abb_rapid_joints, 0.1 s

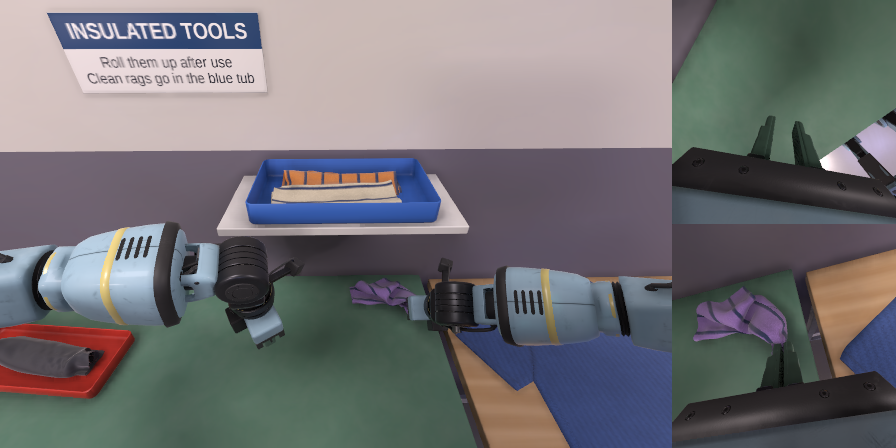R joints 89 36 -114 92 -142 49 -96, 569 -206 51, 58 0 -81, 1 -100 1, 3. L joints 93 34 -98 109 69 -79 19, 447 132 141, 21 2 -98, -83 -52 -19, 25. Torso joints 512. Base. Head 0 36. Camera 107 0 634, 81 0 -58, 0 -100 0
T_ROB_R: MoveAbsJ [89.2,35.6,-114.1,91.6,-141.6,49.4,-95.8], vmax, fine, tool0;
T_ROB_R: g_MoveTo 2.6;
T_ROB_L: MoveAbsJ [92.8,34.0,-98.4,108.6,69.1,-78.9,19.4], vmax, fine, tool0;
T_ROB_L: g_MoveTo 25.0;
Set_torso [512.1];
Set_base [0.0,0.0,0.0];
Set_head [0.0,35.6];

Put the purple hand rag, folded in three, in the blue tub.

T_ROB_R: MoveAbsJ [90.6,37.7,-114.2,98.1,-140.4,53.2,-95.0], vmax, fine, tool0;
T_ROB_R: g_MoveTo 4.9;
Set_base [0.0,-0.1,0.0];
